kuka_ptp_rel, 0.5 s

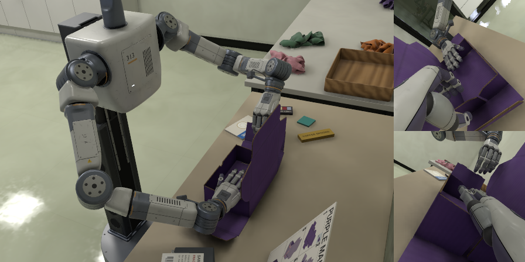R joints 42 38 -66 72 133 -58 -90, 494 -89 12, -13 51 -85, 7 86 50, 30, tips 57 103 75, 27 144 97, 4 153 102, -18 145 97, -39 121 88. L joints 38 40 -34 98 87 -82 -59, 510 160 145, 9 -9 -99, 6 99 -8, 39, tips 15 -20 125, 21 -74 125, 4 -75 125, -12 -75 122, -28 -77 110. Torso joints 720. Base. Camera 946 -925 964, -45 68 -57, 86 51 -7

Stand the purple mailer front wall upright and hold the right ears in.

R: PTP_REL {A1 0.01, A2 -0.04, A3 0.01, A4 -0.12, A5 0.03, A6 -0.07, A7 -0.04}
R: GRIP(30.6)
R: SET_little({little_x 0.2, little_y 0.5, little_z -0.5})
L: PTP_REL {A1 -10.41, A2 7.67, A3 13.87, A4 -10.74, A5 21.90, A6 -3.83, A7 -15.95}
